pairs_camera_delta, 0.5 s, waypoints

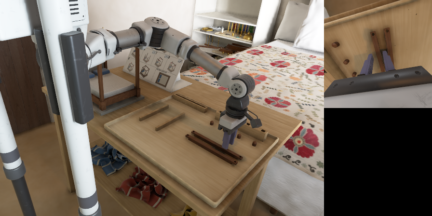R 237 125 866, -5 87 49, -70 32 -64, 28. Base. Camera 571, 5 -87 -49

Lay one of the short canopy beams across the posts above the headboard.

position x=-1 y=+23 z=+13 rotation rx=+0.0 ry=+0.1 rz=-0.5 | base forward=+0 left=+0 turn_left=+0.0
